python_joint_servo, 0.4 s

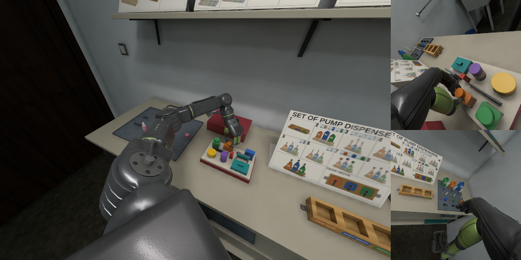R joints 120 72 -57 113 -81 115 -137, 333 -335 463, -1 0 -100, 100 0 -1, 96, tips 15 -12 123, 21 106 124, 4 106 125, -13 107 122, -28 104 102. L joints 57 58 -52 66 108 -89 -87, 481 382 88, 1 -1 -100, -1 100 -1, 14, tips 19 -32 124, 23 -65 126, 6 -56 123, -10 -43 56, -22 -42 51. Torso joints 461. Base. Head 58 40. Camera 68 72 589, 41 64 -65, 85 -53 0
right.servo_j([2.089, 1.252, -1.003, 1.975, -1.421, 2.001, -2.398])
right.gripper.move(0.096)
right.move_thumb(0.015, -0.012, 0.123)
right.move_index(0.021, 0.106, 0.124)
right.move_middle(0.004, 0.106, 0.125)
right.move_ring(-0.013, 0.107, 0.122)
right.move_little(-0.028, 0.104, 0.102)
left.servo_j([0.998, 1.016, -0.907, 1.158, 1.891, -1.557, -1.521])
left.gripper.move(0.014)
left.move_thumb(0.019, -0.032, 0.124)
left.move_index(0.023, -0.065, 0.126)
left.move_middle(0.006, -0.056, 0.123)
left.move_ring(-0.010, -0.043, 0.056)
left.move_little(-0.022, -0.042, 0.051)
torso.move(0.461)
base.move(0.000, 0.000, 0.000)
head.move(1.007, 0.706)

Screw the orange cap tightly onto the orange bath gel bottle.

left.servo_j([0.997, 1.015, -0.909, 1.157, 1.890, -1.559, -1.523])
left.gripper.move(0.032)
left.move_thumb(0.017, -0.022, 0.124)
left.move_index(0.023, -0.073, 0.125)
left.move_middle(0.006, -0.070, 0.124)
left.move_ring(-0.010, -0.041, 0.060)
left.move_little(-0.022, -0.040, 0.054)
